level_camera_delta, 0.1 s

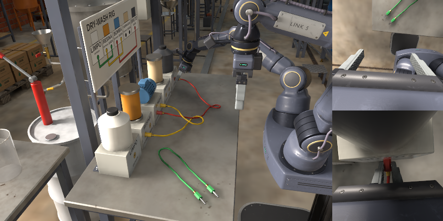R 36 721 1594, -44 89 10, 24 1 97, 16. L 183 363 680, 0 100 0, 23 0 97, 110. Base. Camera 1623, -2 51 86, 100 5 0

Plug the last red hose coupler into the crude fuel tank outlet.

R497500502501501502514 L497504501500497500460 B500500500
